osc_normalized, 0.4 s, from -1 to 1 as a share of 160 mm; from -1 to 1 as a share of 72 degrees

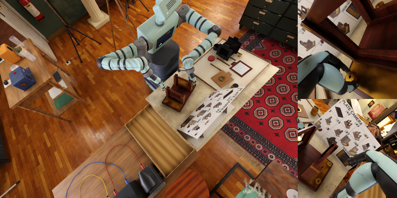R 458 -342 254, 0 0 -100, 99 17 0, 81, tips 13 -10 103, 18 89 104, 3 90 105. L 537 -84 41, 0 0 -100, -97 24 0, 11, tips 14 -24 104, 12 -59 105, 6 -37 59. Base. Camera 867 -563 1037, -43 12 -89, 63 75 -20

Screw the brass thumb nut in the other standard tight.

[0.000, 0.000, 0.000, 0.000, 0.000, 0.000, -1.00, 0.000, 0.000, 0.000, 0.000, 0.000, 0.000, 0.000, 0.000, 0.000, 0.000, 0.000, 0.000, 0.000, 0.000, 0.000, 1.00, -0.023, -0.029, -0.009, 0.015, 0.036, -0.007, 0.000, 0.000, 0.000, 0.000, 0.000, 0.000]
